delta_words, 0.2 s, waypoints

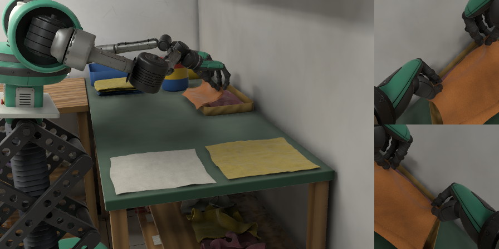R 103 443 1788, 33 94 12, 84 -35 42, 3, tips 15 39 123, 22 50 126, 4 62 125, -12 51 122, -28 52 109. L 69 442 1951, 37 93 4, -93 37 1, 0, tips 15 -34 123, 21 -47 125, 4 -51 124, -12 -47 122, -28 -49 109. Base. Camera 533, -1 31 95, 100 4 0

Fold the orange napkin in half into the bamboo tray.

R right 13 down 9 away 3 tipright 1 close 3t501507498i499493498m500501500r500500500l500501500 L right 13 down 9 away 4 tipright 1 close 1t501494498i499506498m500500500r500499500l500499500
